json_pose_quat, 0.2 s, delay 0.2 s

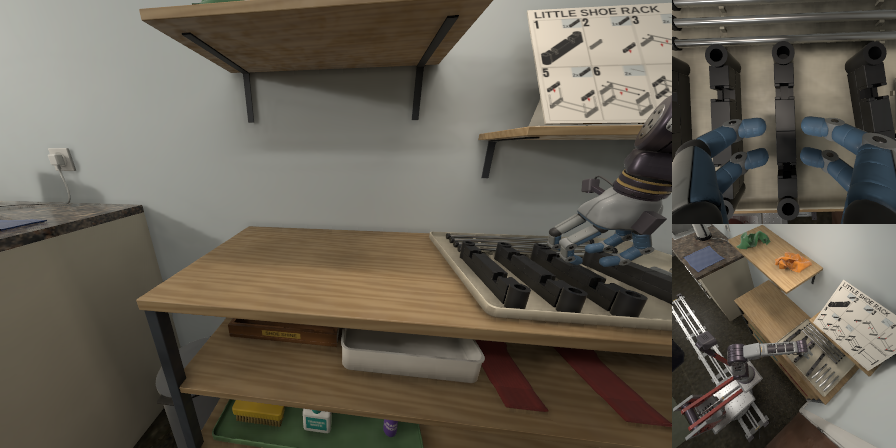R 795 -240 66, 32 0 -95, -1 -100 0, 34, tips 18 -25 130, 18 25 130, -18 25 130, -18 -25 130. Base. Head 7 18. Camera 327 201 271, 94 11 -31, 12 -99 0
{"arm": {"position": [0.795, -0.240, 0.066], "rotation": [0.001, -0.987, 0.003, -0.163], "gripper": 0.034, "thumb": [0.018, -0.025, 0.130], "index": [0.018, 0.025, 0.130], "middle": [-0.018, 0.025, 0.130], "ring": [-0.018, -0.025, 0.130]}, "base": [0.000, 0.000, 0.000], "head": [0.121, 0.313]}

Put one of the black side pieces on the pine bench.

{"arm": {"position": [0.796, -0.241, 0.039], "rotation": [-0.001, -0.983, 0.003, -0.185]}, "head": [0.118, 0.313]}
